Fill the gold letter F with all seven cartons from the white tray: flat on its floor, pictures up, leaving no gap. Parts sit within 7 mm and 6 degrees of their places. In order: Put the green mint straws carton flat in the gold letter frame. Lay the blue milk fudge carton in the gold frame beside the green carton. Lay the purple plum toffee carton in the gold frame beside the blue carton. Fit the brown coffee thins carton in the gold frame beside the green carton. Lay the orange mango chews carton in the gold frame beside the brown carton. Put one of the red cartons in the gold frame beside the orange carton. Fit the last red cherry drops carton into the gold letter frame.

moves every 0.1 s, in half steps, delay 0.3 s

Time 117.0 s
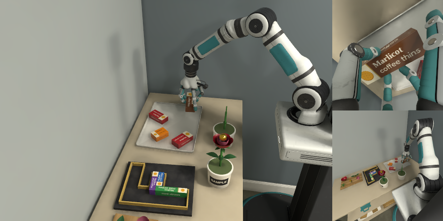C535 R527721599500600500401500511053t500465647i599468640m519528646r480528647l399468639e593600547

Rl504502503
hold
hold
R503496498
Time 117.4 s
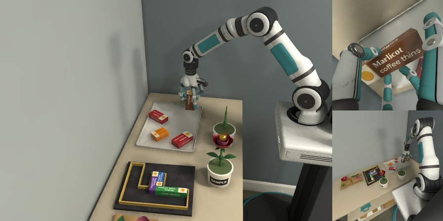C535 R527720599500600500401500511053t500465647i597469642m519528647r480528647l400467639e593599547

hold
hold
hold
B500504500
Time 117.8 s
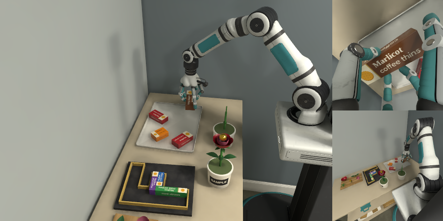C535 R527720599500600500401500511053t500465647i596469642m519528647r480528647l404469642e593599547

B500516500
B499532500
R499496491r501495499l499499499 B498545500
B498550500
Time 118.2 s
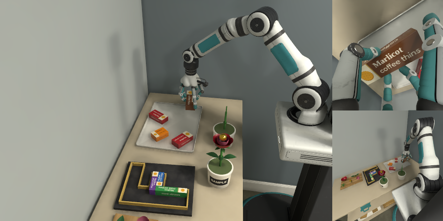C535 R527720598500600500401500511053t500465647i596469642m519528647r480528647l404469642e593599547

B499547499
Rl501500500 B499537499
B499522500
hold
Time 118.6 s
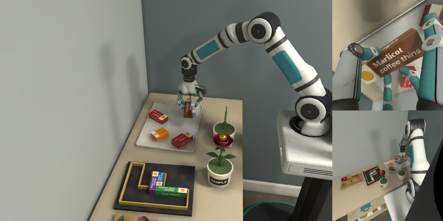C535 R523719578500600500401500511053t500465647i596469642m519528647r480527647l403469642e590599529

hold
hold
hold
hold
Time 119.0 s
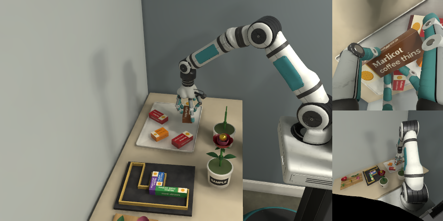C535 R522719571500600500401500511053t500465647i596469642m519528647r480527647l405469642e588599519

Rm500495499r502496498
hold
hold
R492486486506496506500
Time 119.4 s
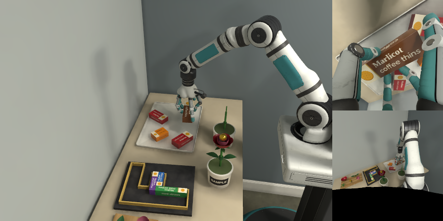C535 R522720571500600500401500511053t500465647i596469642m519528647r480527647l405469642e588599519

R481474472511490515500
R473468453515484522500
R469472442518482524500
R465478435518480524500
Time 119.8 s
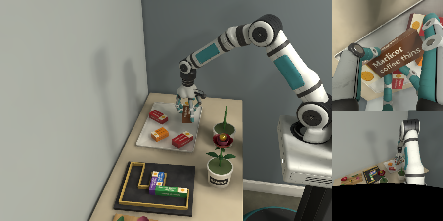C535 R521719570498600501401498510053t500465647i596469642m520527647r480528646l405469642e589598518

R465482430517478525500m498496499r501496499
R465486428516476523500
R466486425515474522500
R463488420514472520500
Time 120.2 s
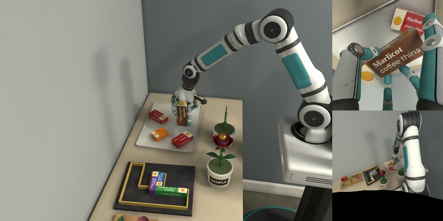C535 R512713557478597514402479493053t500465647i596469642m520527647r481527646l405469642e594590508

R461490416512470516500
R460490410509468511500
R459492406508466507500
R458492404508464502500
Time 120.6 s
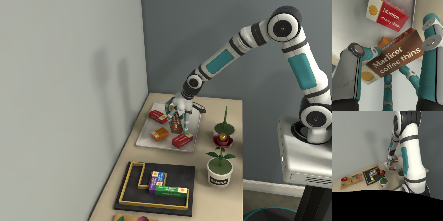C535 R504711543462591518409467474053t500465647i596469642m520527647r480528646l405469642e597586499

R460494403507464500500
R462496402507464500500
R462498402507464500500
R462500402509464499500
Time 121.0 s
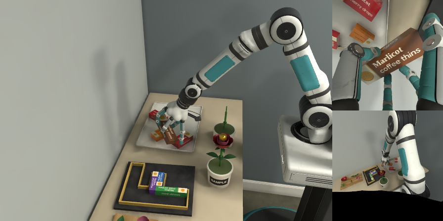C535 R493709519453587513422466447053t500465647i596469642m520527647r480528646l405469642e596585493

R464500401508464498500
R466502402507464496500
R467504403506464494500
R468508405506466490500
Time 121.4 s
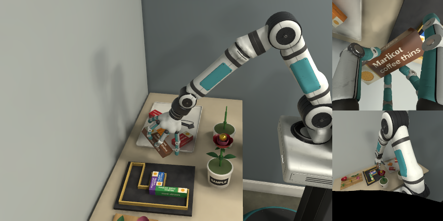C535 R485709497451587506440471426053t500465647i596469642m520527647r480528646l405469642e592587487

R470508409506470483500
R474510416506472478500
R478512422505474476500r500496499
R481518428505476472500
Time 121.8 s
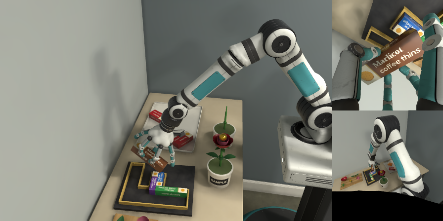C535 R477711476457590498459479411053t500465647i596469642m520527647r480528646l405469642e585591481

R483522431506478471500
R486530436506480471500
R490536446504482470500
R495540464504486475500
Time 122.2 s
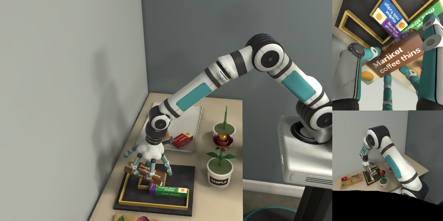C535 R473715459477597496474490404053t500465647i596469642m520527647r480527646l405469642e575599474

R500540479503488482500
R503524494501492490500
hold
hold
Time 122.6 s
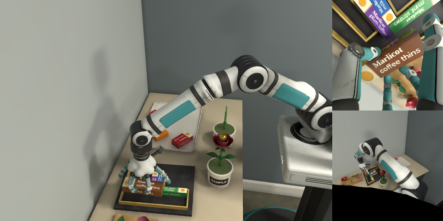C535 R471724448498600499485499401053t500465647i596469642m520527647r480527646l405469642e564614467

R501496502
hold
R499508503501500497500
R499516503
